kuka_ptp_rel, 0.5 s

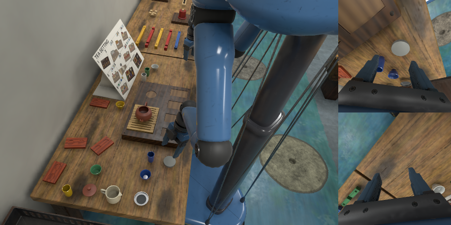R joints 11 13 81 0 -94 -12, 509 -301 117, 0 0 -100, 0 100 0, 64. L joints -40 -50 120 -17 -81 126, 116 269 86, 5 33 -94, -99 14 0, 71. Torso joints 817. Base. Camera -265 762 985, 44 -52 -73, -71 -70 8

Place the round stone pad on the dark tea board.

R: PTP_REL {A1 -0.12, A2 0.06, A3 -0.10, A4 -0.05, A5 0.01, A6 0.11}
L: PTP_REL {A1 -2.74, A2 -0.25, A3 -0.99, A4 0.06, A5 0.57, A6 2.20}
